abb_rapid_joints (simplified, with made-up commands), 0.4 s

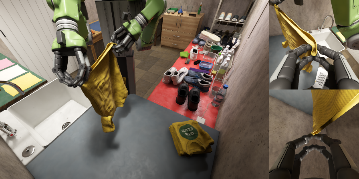R joints -23 57 32 46 136 112 66, 761 51 1375, 68 15 -72, -14 99 7, 0, tips 18 -9 146, 18 7 145, -18 6 144, -18 -5 144. L joints 18 -11 90 70 133 -157 138, 484 116 1350, 35 -74 -58, -81 -54 21, 0, tips 18 8 144, 18 -8 143, -18 -5 143, -18 5 142. Torso joints 831. Base. Camera 1040 265 1621, -72 -9 -69, -8 100 -5
T_ROB_R: MoveAbsJ [-22.5,57.4,32.5,46.2,136.3,112.3,66.2], v10, fine, tool0;
T_ROB_R: g_MoveTo 0.0;
T_ROB_R: Set_thumb [18.1,-9.1,145.7];
T_ROB_R: Set_index [18.4,6.5,144.9];
T_ROB_R: Set_middle [-18.4,5.8,144.5];
T_ROB_R: Set_ring [-18.4,-5.1,144.4];
T_ROB_L: MoveAbsJ [18.4,-11.0,89.6,70.0,132.7,-157.0,137.5], v10, fine, tool0;
T_ROB_L: g_MoveTo 0.0;
T_ROB_L: Set_thumb [18.1,8.3,144.0];
T_ROB_L: Set_index [18.4,-7.6,143.5];
T_ROB_L: Set_middle [-18.4,-5.1,142.6];
T_ROB_L: Set_ring [-18.4,4.6,142.4];
Set_torso [831.3];
Set_base [0.0,0.0,0.0];

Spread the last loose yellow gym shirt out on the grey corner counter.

T_ROB_R: Set_thumb [18.1,2.0,140.5];
T_ROB_R: Set_index [18.4,-8.6,137.7];
T_ROB_R: Set_middle [-18.4,-7.6,138.2];
T_ROB_R: Set_ring [-18.4,8.9,137.4];
T_ROB_L: MoveAbsJ [18.5,-11.3,89.7,70.0,132.9,-157.1,137.5], v10, fine, tool0;
T_ROB_L: Set_thumb [18.1,-13.7,131.0];
T_ROB_L: Set_index [18.4,23.4,123.5];
T_ROB_L: Set_middle [-18.4,23.1,124.5];
T_ROB_L: Set_ring [-18.4,-23.2,124.3];
Set_base [0.0,-0.1,0.0];
